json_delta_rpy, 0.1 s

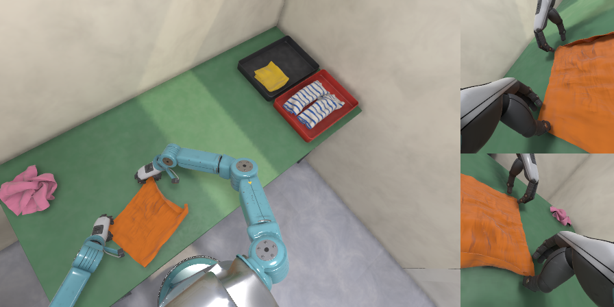R 555 -145 835, 0 0 -100, 47 88 0, 40, tips 15 19 124, 21 75 125, 4 74 125. L 478 86 834, 2 -1 -100, -88 47 -2, 33, tips 15 -23 125, 21 -71 126, 4 -71 125. Base. Camera 169 -84 1939, 23 -34 -91, -63 -76 13

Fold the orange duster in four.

{"right": {"position": {"x": 0.4, "y": -0.6, "z": -6.3}}, "left": {"position": {"x": 0.2, "y": 0.2, "z": -4.9}}}
